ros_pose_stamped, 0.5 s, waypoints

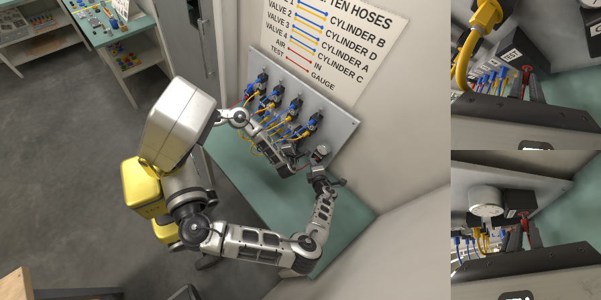R 611 -77 119, 41 81 -41, 11 -49 -86, 15. L 584 50 119, 64 67 -37, 17 -60 -78, 15. Base. Camera 110 -379 986, 16 51 -84, 93 -37 -5
right_pose: {position: {x: 0.6114, y: -0.0767, z: 0.1191}, orientation: {x: -0.838, y: 0.060, z: -0.208, w: 0.501}}
right_gripper: {position: 0.0146}
left_pose: {position: {x: 0.5840, y: 0.0501, z: 0.1194}, orientation: {x: -0.823, y: 0.080, z: -0.347, w: 0.442}}
left_gripper: {position: 0.0145}
base: {forward: 0.0000, left: 0.0000, turn_left: 0.000}

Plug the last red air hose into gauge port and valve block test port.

right_pose: {position: {x: 0.6179, y: -0.0747, z: 0.1196}, orientation: {x: -0.837, y: 0.061, z: -0.209, w: 0.501}}
right_gripper: {position: 0.0004}
left_pose: {position: {x: 0.5910, y: 0.0518, z: 0.1202}, orientation: {x: -0.823, y: 0.081, z: -0.347, w: 0.442}}
left_gripper: {position: 0.0000}
base: {forward: 0.0002, left: 0.0001, turn_left: 0.001}
